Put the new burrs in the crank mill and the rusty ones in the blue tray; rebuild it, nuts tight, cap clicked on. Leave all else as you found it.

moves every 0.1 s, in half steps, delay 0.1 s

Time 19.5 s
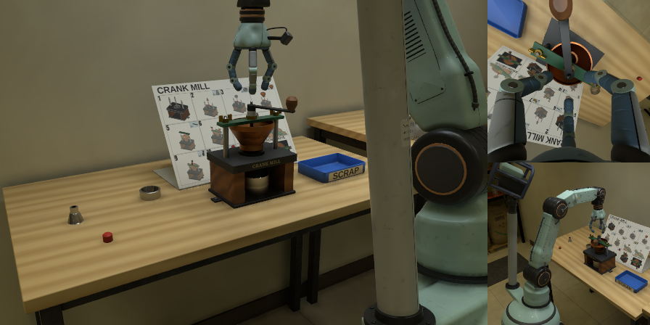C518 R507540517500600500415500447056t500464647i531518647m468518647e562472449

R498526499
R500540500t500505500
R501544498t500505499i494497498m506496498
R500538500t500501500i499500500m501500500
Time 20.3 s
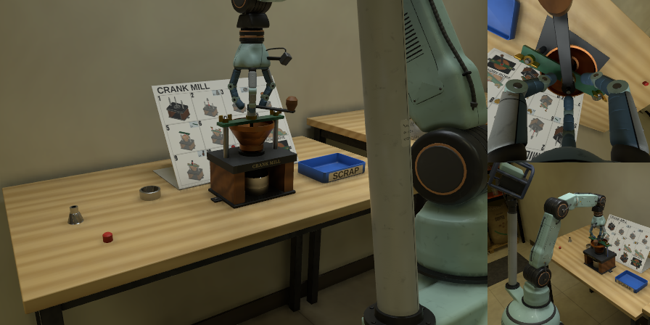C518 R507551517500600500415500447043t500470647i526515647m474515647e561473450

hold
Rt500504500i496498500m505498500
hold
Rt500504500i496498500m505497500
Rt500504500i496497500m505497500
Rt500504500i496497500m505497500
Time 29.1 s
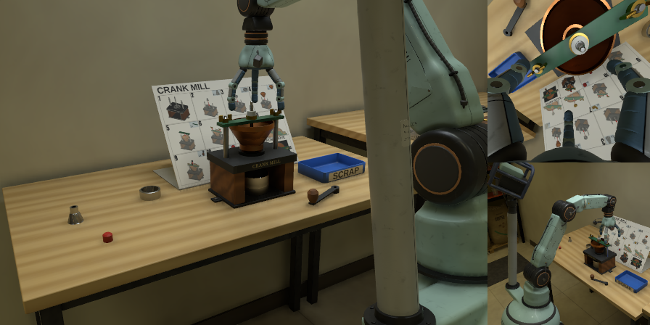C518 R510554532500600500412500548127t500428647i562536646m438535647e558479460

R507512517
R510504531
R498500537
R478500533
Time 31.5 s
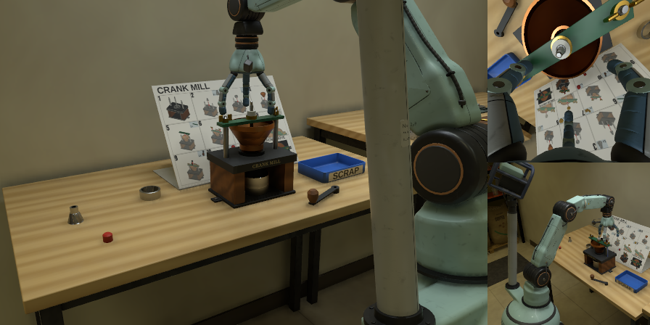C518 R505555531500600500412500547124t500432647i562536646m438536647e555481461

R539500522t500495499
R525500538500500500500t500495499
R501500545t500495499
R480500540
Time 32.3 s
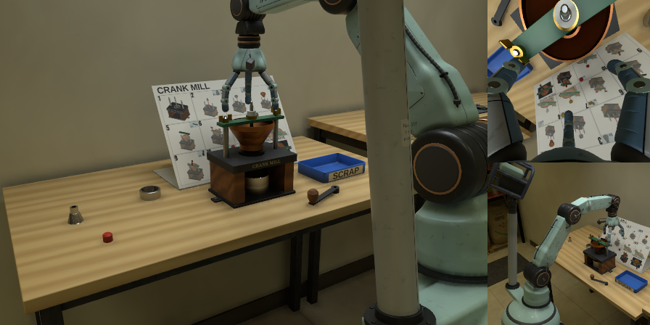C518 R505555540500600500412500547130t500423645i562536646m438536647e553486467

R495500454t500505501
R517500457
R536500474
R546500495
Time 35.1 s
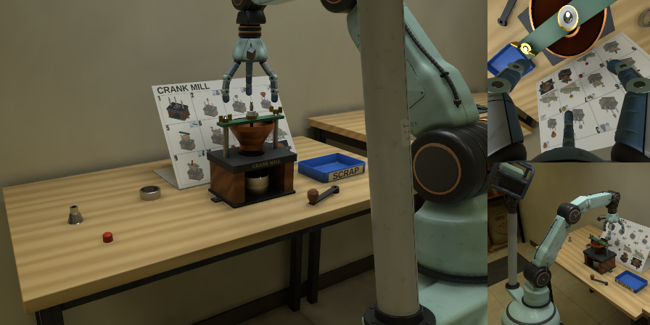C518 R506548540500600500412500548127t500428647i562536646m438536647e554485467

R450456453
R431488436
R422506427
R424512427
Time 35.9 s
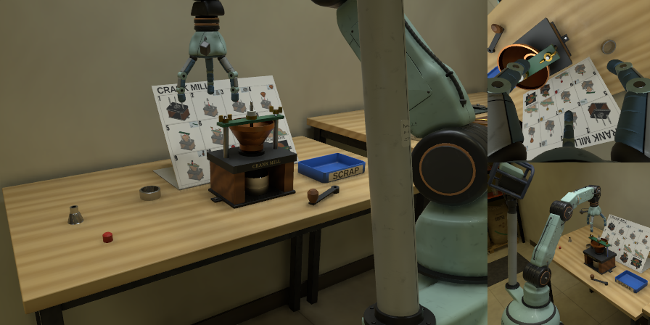C518 R480545515500600500412500548127t500428647i562536646m438536647e546483457

R499518497
R500506500
hold
hold
R498506499
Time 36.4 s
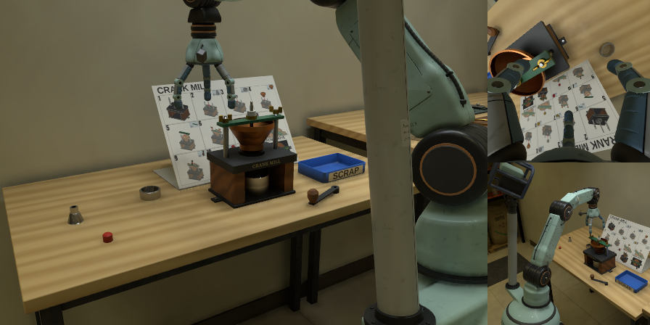C518 R479548514500600500412500548127t500428647i562536646m438536647e545483457

R497516497
R497526497
R497532497
R499528497
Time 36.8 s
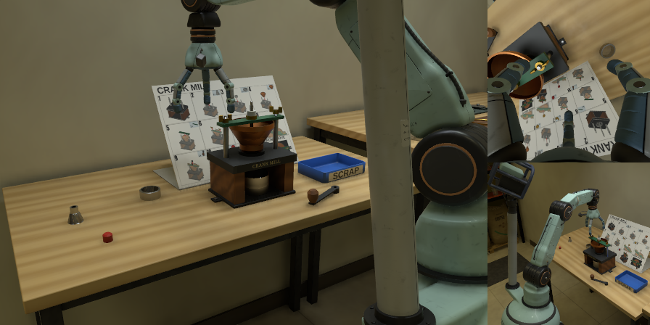C518 R478551513500600500412500548127t500428647i562536646m438536647e545483457

R501518503
R507508517
R510504531
R498502537
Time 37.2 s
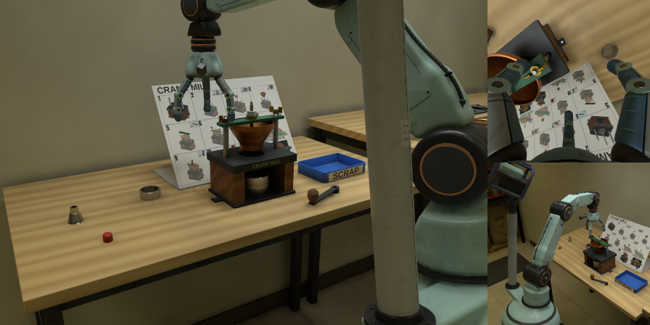C518 R479556514500600500412500548127t500428647i562536646m438536647e544484457

R478500533
R461498516t500503500
R454498497
R465500473t500505501
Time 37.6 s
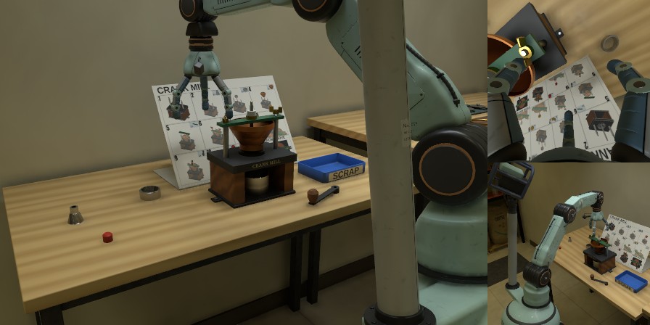C518 R475556520500600500412500548129t500424646i562536646m438536647e540490462

R480500459t500505501
R505498455499500502500
R526498462
R538500481t500498500
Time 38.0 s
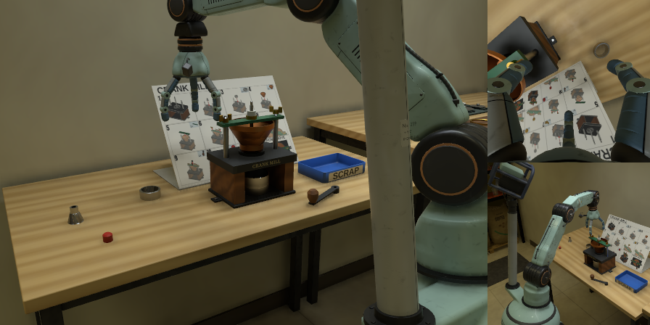C518 R471556514500600500412500547125t500432647i562536646m438536647e539488459

R544500500
R536500523t500494499
R522498541t500494499
R499500546t500495499
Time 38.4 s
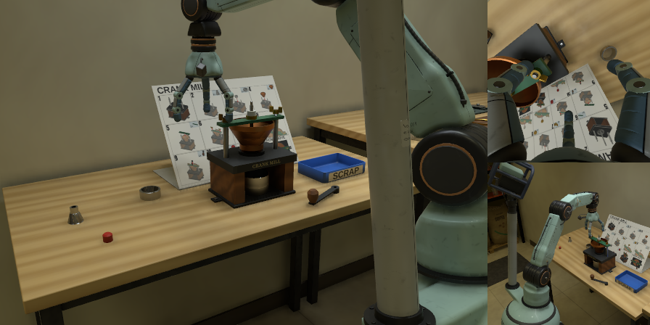C518 R479556513499600500412499547125t500431647i562536646m438536647e545483457

R477500541
R462500519
R456500498
R464500477t500505501
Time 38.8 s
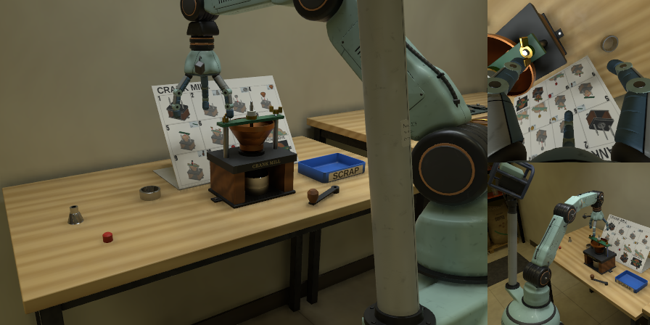C518 R476555520500600499412500548130t500423646i562536646m438536647e540490462

R477500462t500506501
R499500453
R521498458
R538498477
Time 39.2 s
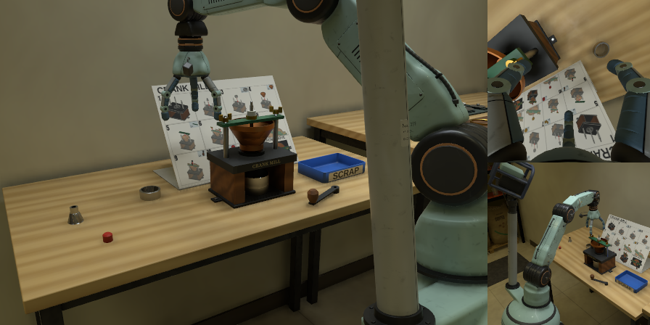C518 R471556514500600500412500547125t500430647i562536646m438536647e539489459

R545500499t500497500
R539500522t500495499
R523498538t500495499
R501500545t500496499
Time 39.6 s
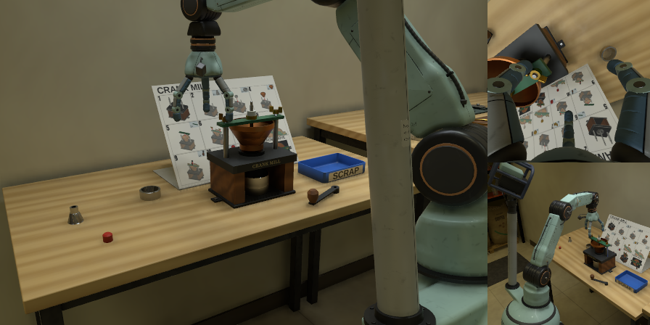C518 R479555513499600500412499547126t500430647i562536646m438536647e545483457

R482500540
R464500524
R454500503t500503501
R460500480t500505501
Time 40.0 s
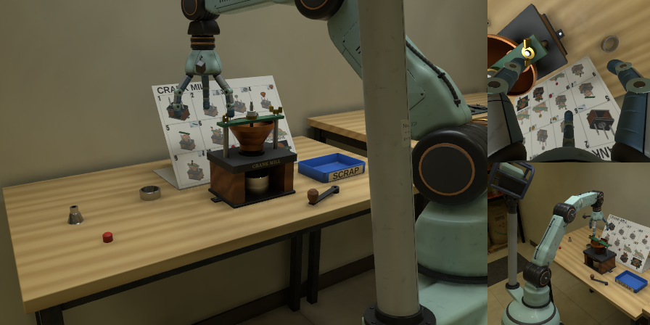C518 R476555520499600499412500548130t500423645i562536646m438536647e541489462

R473500463t500506502
R495500452t500506502
R517500457t500503501
R536500474
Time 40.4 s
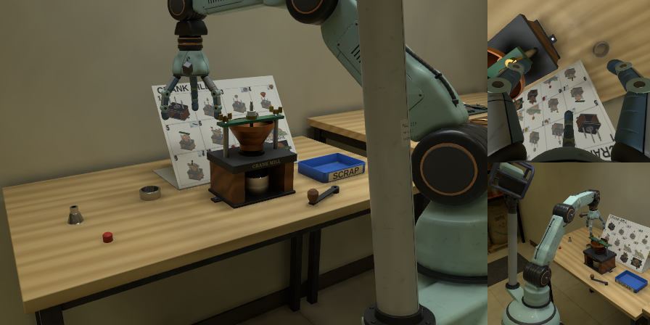C518 R471555514500600500412500547126t500430647i562536646m438536647e539489459

R544500496t500497499
R540498518t500494499
R528498535t500494498
R506500544t500495498
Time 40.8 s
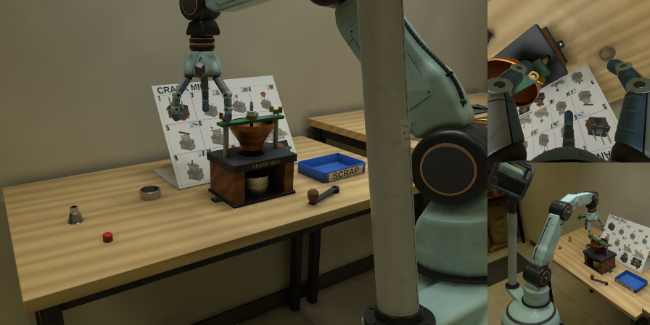C518 R479555512499600500412499547125t500431647i562536646m438536647e545483456

R485500544
R466500526
R456500506t500503501
R461500484t500504502
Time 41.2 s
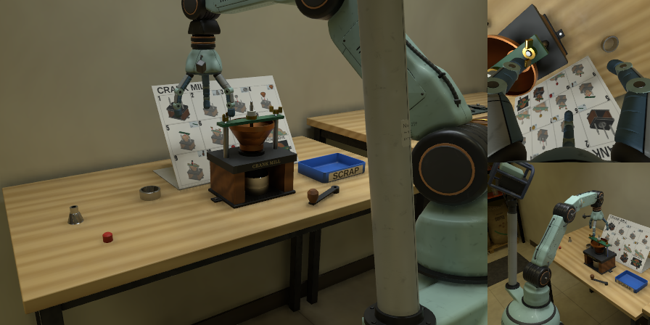C518 R476555520499600499412500548130t500423645i562536646m438536647e541489462

R469500466t500506502
R489500452t500506502
R514500454
R535500472
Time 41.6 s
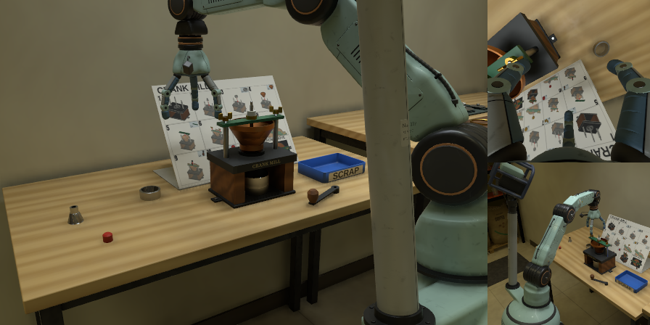C518 R470555515500600500411500547126t500430647i562536646m438536647e539489460

R543500492
R540500514t500495499
R531498532t500494499
R508498543t500494498
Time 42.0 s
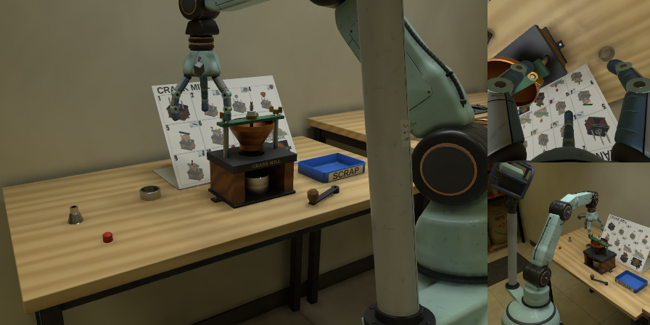C518 R478555512499600500412500547124t500432648i562536646m438536647e545483456

R488500542
R470502526
R464498507t500501500
R478490501t500502501
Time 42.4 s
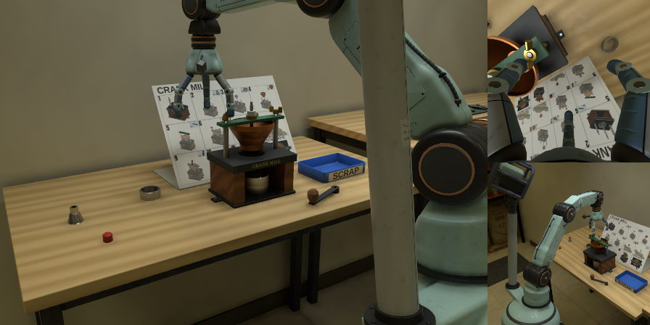C518 R477555520499600499412500547128t500426646i562536646m438536647e542488461

R499482504
R504476506
R506472502
R520464496500490500500
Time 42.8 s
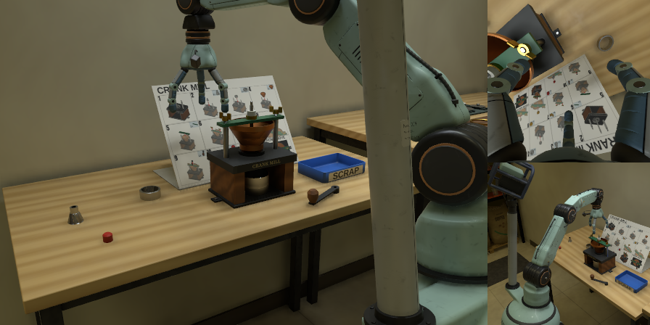C518 R474551521499600500412500547127t500428647i562536646m438536647e539491462

R542454493500480500500
R570462492500468500500
R590478491501460498500
R599486490501456498500
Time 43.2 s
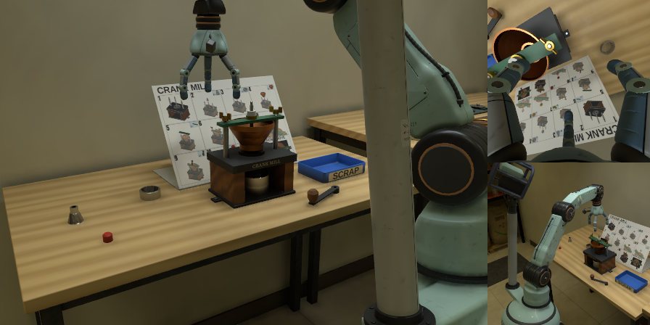C518 R483543520499600500406499534127t500428647i562536646m438536647e546484459

R597494489500456500500
R577520491500464500500
R555544494501474498500
R528546497501486498500
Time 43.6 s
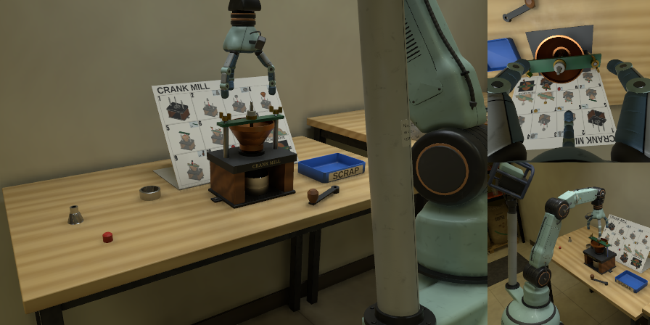C518 R503543517499600500400499504127t500428647i562536646m438536647e560473451

R511532499
R502516501
hold
hold
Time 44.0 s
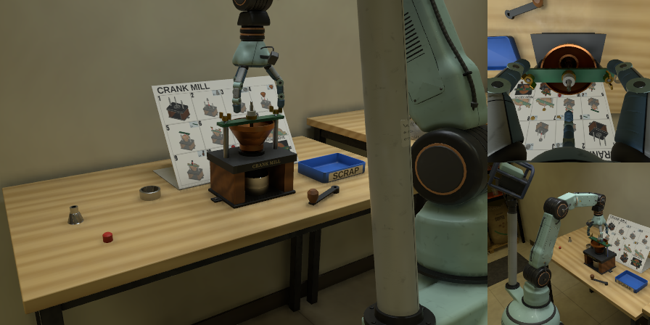C518 R507550517499600500400499497127t500428647i562536646m438536647e562472450

hold
R498512499
R498526499
R500540500500498500500
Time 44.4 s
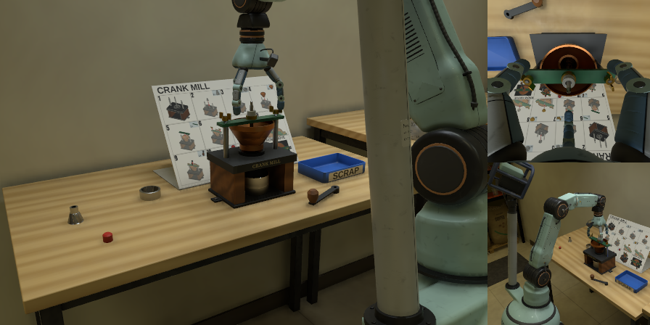C518 R507552517499600500400499498127t500428647i562536646m438536647e562473450

R500550500
R500544500
R500532500
R500514500
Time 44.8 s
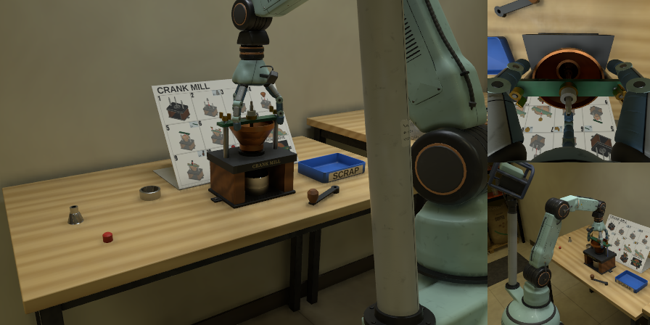C518 R507561517499600500400499497127t500428647i562536646m438536647e560474452

R501504498
hold
R500500500
Rt500505500i495497500m504498500
hold
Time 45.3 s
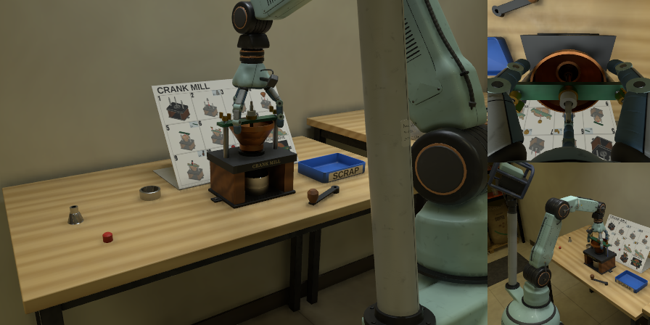C518 R507563517499600500400499497127t500428647i562536646m438536647e560474452

Ri495497500
Rt500502500i495497500m504498500
Rt500502500i495497500m504498500
Rt500502500i495497500m504498500
Rt500503500i500499501m499500500
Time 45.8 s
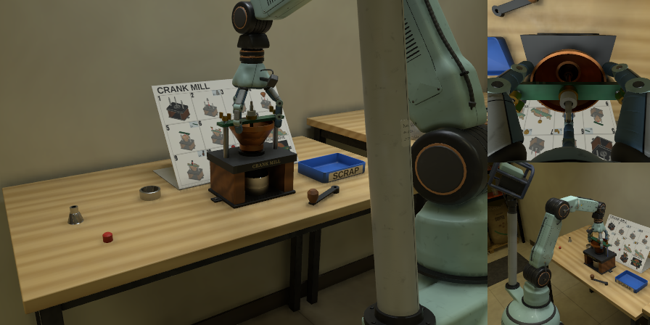C518 R507563517499600500400499497114t500434647i555532646m443533647e560474452

Rt500504500
Rt500502500i495497500m504498500
Rt500508501i485492500m514492501
Rt500515501i476487499m523487500
Rt500518500i474486498m525486499
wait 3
R500490500i475486498
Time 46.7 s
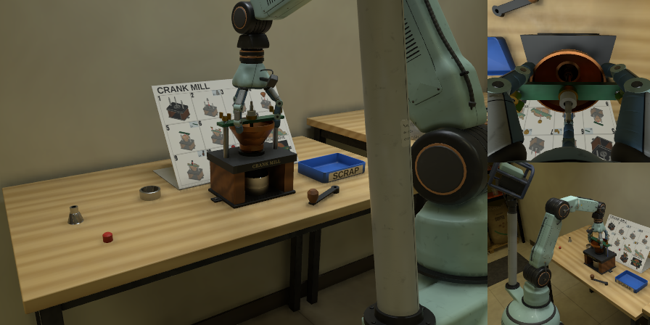C518 R507563517500600500400500497109t500437647i553531646m445531647e560474452

R500482500
R500474500
R500470500
R500466500
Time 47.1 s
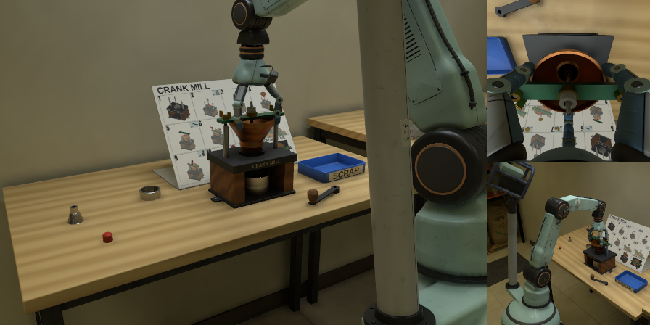C518 R507560517499600500400499497109t500437647i553531647m445531647e561473451

R500462500
R501444498
R500422500
R500406500
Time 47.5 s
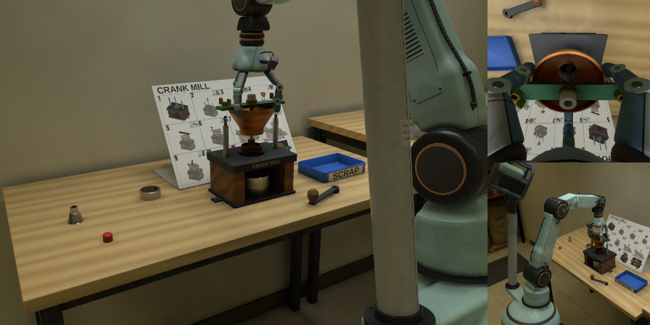C518 R507551517499600500400499497109t500437647i553531647m445531647e562472450

R501400498
R494406487
R484428473
R468474453
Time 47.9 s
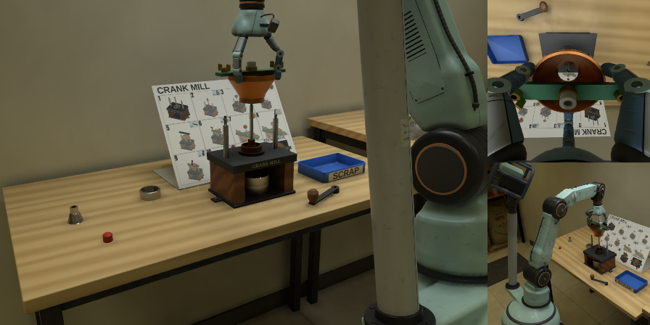C518 R506530516499600500400499497109t500437647i553531647m445531647e563471448

R455516434
R449538426
R451540428i476485498m525488499
R451542428
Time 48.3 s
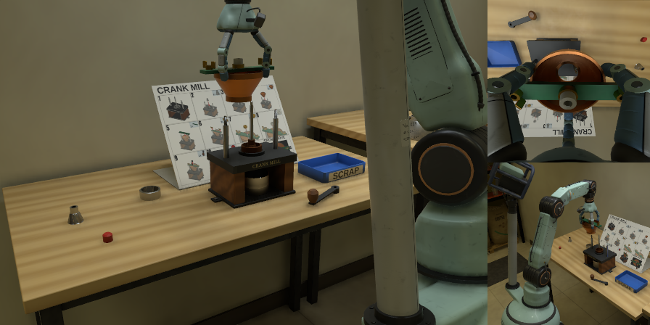C518 R498531503500600500400500497109t500437647i553531646m445531647e562470444

R451542428
R454548431
R456552436
R459558441
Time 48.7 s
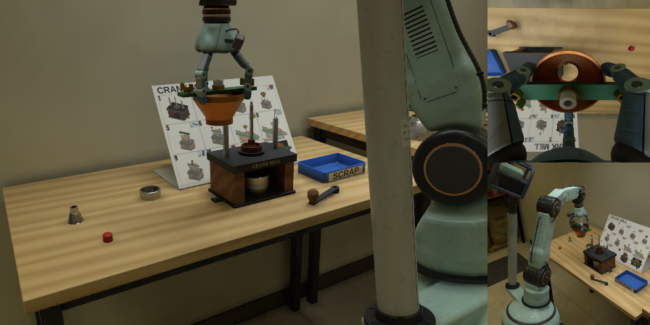C518 R487541487500600501400500497109t500437647i553530646m445532647e561469440

R462566445
R464576450
R470580458
R476584466
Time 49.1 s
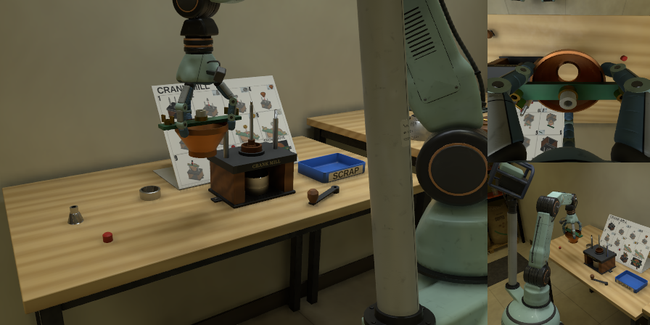C518 R479556475500600501400500497109t500437647i553530646m446532647e556471440

R482586473
R486590480
R491586489i475487498m524487499
R496572494
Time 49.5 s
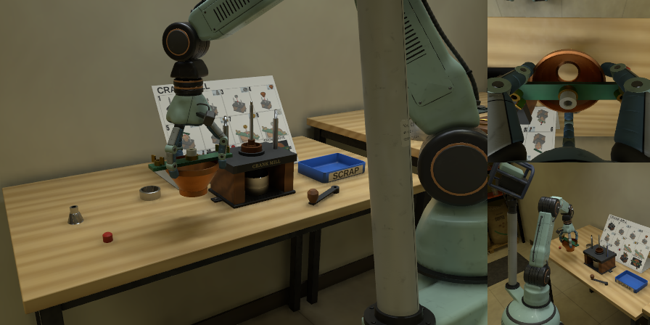C518 R474576469500600500400500497109t500437647i553530646m446532647e548475441

R499554497
R501538498
R500526500
R500522500
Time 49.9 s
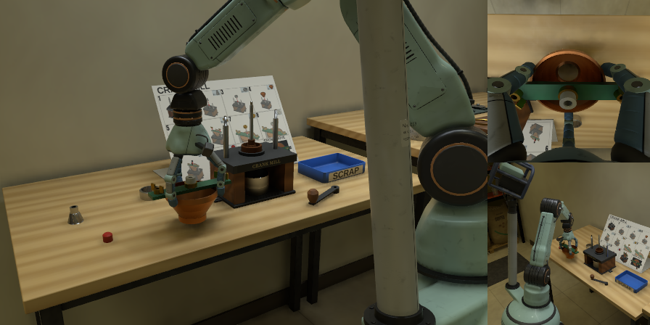C518 R474590468500600500400500497109t500437647i553530646m445532647e542478443

R500518500
hold
hold
R500500500t500513501i481489500m518490501
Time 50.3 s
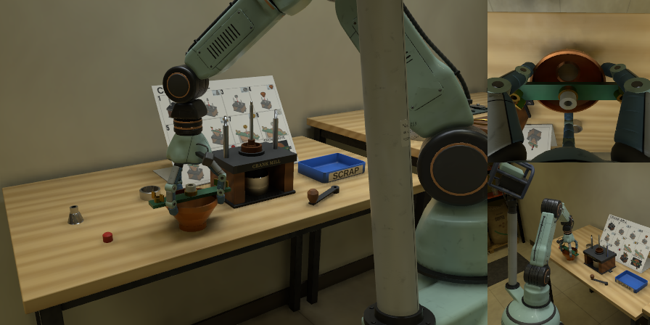C518 R474594468500600500400500497109t500437647i553530646m445532647e541480444

R500498500t500504501i494496501m506497501
R500486500t500499500i501501500m499501500
R500470500t500497500i503502500m498502500
R503446499t500495500i504502500m496502500
R503434499t500492500i508505500m493504500
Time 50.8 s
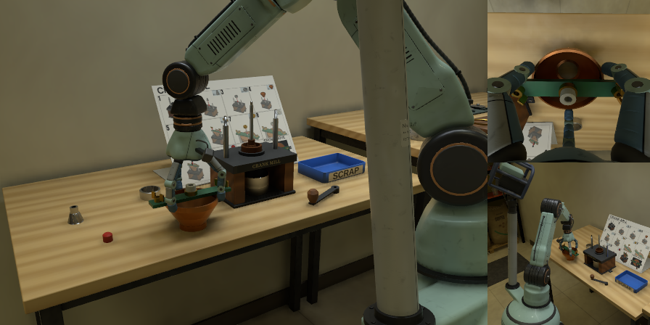C518 R473591468500600500400500497113t500435647i555532647m444533647e542479444

R500446500t500494500m495503500
R499464502t500498500
R500482500i501501500
R500494500
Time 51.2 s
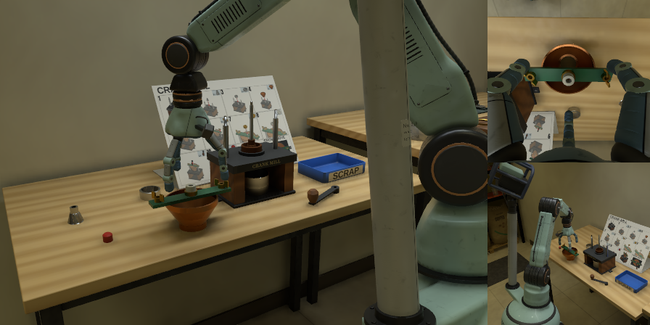C518 R474579468499600500400499497128t500427647i562536647m438536647e547475442

hold
hold
Rt500502499i497498500m503498500
Rt500502500i494496502m506496502
Rt500502500
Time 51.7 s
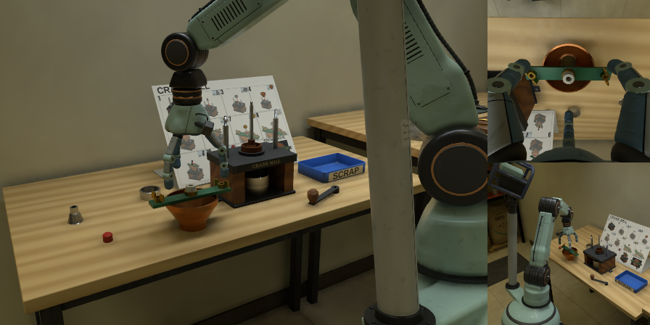C518 R474578468500600500400500497126t500429647i562536647m439536647e547475441

Ri494496501m506496501
Rt500501500i494496501m506496501
Ri494496501m506496501
Ri494497501m506497501
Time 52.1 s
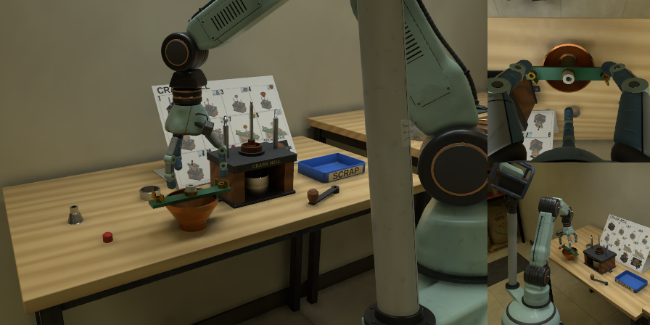C518 R474578468500600500400500497113t500431647i554531648m446531649e547475441

Ri494497501m506497501
Ri494497501m506497501
Rt500499500i494496500m506496500
Ri494496500m506496500
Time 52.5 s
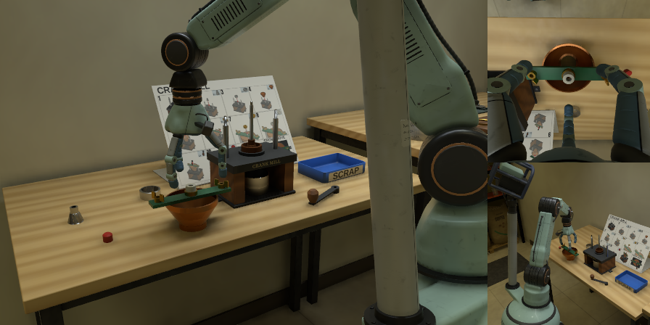C518 R474578468500600500400500497103t500431647i548527650m453527650e547475441

Rt500498500i494496500m506496500
R500498500t500498500i494497500m506497500
R500488500t500498500i494497500m506497500
R501474503i495497500m506497500
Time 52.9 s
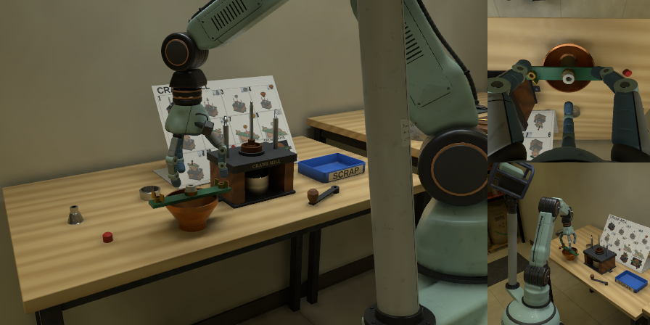C518 R474578468500600500400500497093t500429647i541523650m460523650e547475441

R506450508502498501500t500499500i495497500m505497500
R510430514503494503500i495498500m505497500
R520422528507490504500i495498500m505497500
R529424544511486506500i496498500m505497500
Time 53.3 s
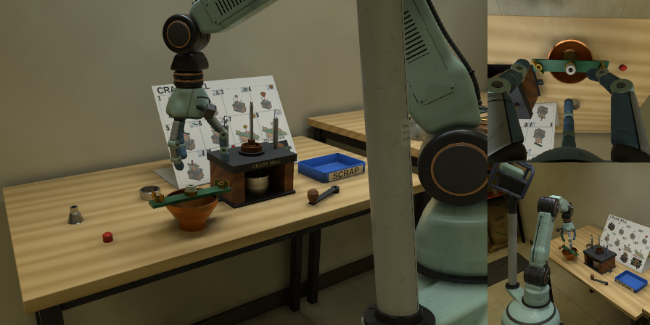C518 R475568469498600502400498494085t500427647i535520650m466520650e552472440

R539432560514480507500i496497500m505497500
R544444568516476508500i496497500m505497500
R548454576519476507500i496497500m505497499
R549460578521476507500i496498500m505497499
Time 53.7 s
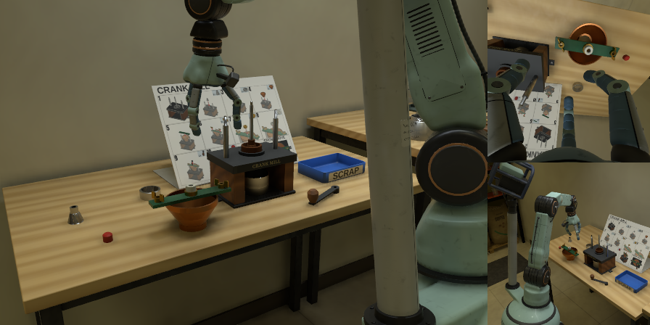C518 R482553482492599510402494480077t500427647i530517650m472516650e563468438

R549462578521474507500i495498500m505497499
R550462576521474505500i495497499m504498499
R549462578524476504500i495497499m504498499
R547470573524478504500i495497499m504498499
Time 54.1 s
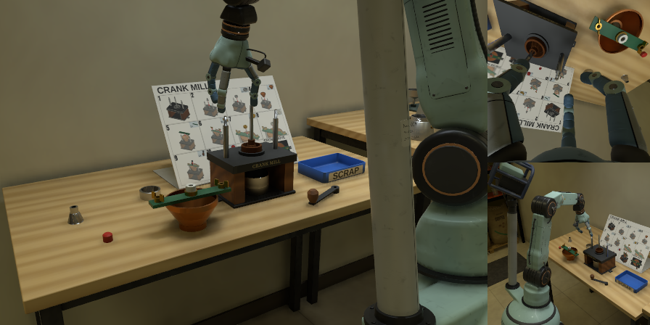C518 R493544500483596523409493460069t500427647i525515650m477513649e572465435

R537508559518482502500m504498500
R524550540512488502500i496498499m504498500
R510580520506494500500i496498499m504498499
R502594507i496498499m504497499
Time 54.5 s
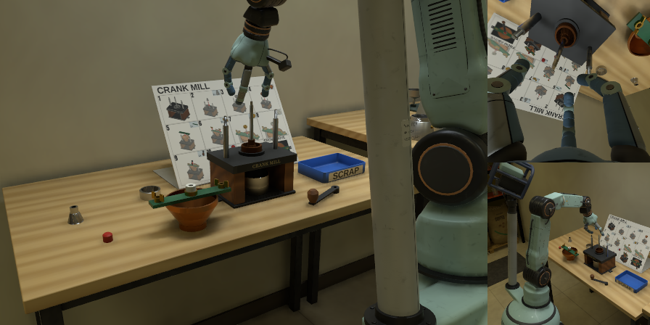C518 R501545513476592532415496447062t500427647i520512649m481511648e575464433

R500592500i496498499m504497499
R500582500i496498499m504498499
R500560500i496498499m503498499
R498536499i496498499
